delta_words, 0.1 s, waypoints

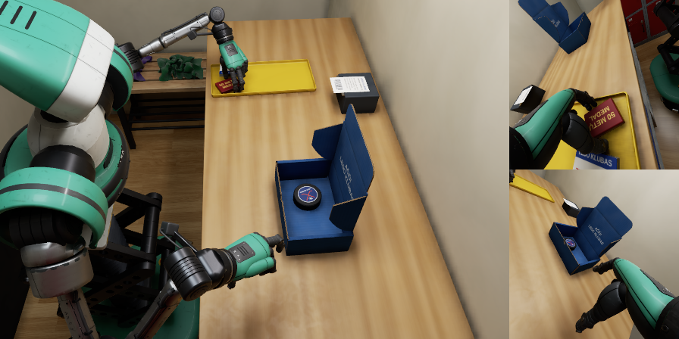R -1 750 364, 16 98 12, 76 -20 62, 96, tips 15 -12 123, 24 102 126, 6 106 126, -10 40 66, -21 39 59. L -79 897 1116, 1 100 0, -51 1 86, 67, tips 15 -5 124, 24 -88 126, 6 -87 125, -10 -40 66, -21 -39 60. Base. Camera 1775, 0 78 63, 100 0 0

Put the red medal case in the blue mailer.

R right 1 away 1 tipaway 0 close 1t500501501i500504498m500500500r500500500l499499500 L left 1 down 2 tipaway 0 close 16t500489500i500509500m500510500r500500500l501500500 B500500500
